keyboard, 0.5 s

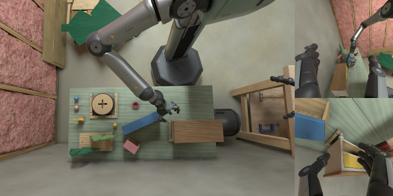R 138 1033 6, 41 84 -36, 69 -3 72, 72, tips 0 -46 144, 23 44 147, 0 44 146, -23 44 146. L 506 632 73, -99 7 -13, -10 32 94, 126, tips 0 76 145, 23 -74 147, 0 -74 147, -23 -74 147. Base. Camera 1190, 0 99 10, 100 0 0

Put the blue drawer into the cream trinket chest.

R> a114 r33 s37 k1 q42 j27
